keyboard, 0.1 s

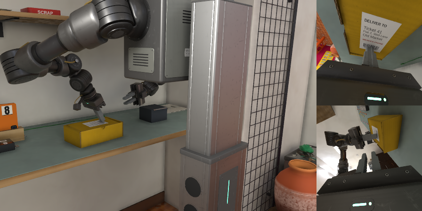R -153 265 1343, -54 20 -82, 14 98 15, 14. L -251 329 1228, 33 88 35, -73 0 69, 0. Base. Camera 415, 0 21 98, 100 -2 0

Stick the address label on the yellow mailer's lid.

L> a1 r4
